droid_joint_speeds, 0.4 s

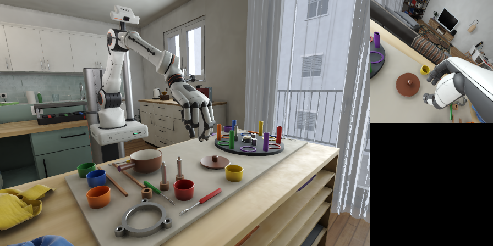R joints -9 26 91 -13 29 2, 763 127 139, 1 2 -100, 100 7 2, 39, tips 22 36 177, 33 97 178, 9 97 178, -14 57 93, -30 55 84. Torso joints 511. Base. Camera 1275 -280 315, -81 56 -20, 57 82 -3

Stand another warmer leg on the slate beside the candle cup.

[0.36, 0.18, -0.25, 0.02, 0.11, -0.10, 0.71, 0.000, 0.000, 0.000, 0.000, 0.000, 0.000, 0.000, 0.000, 0.000, 0.000, 0.000, 0.000, 0.000, 0.000, 0.000, 0.000, 0.000, 0.000, 0.000]
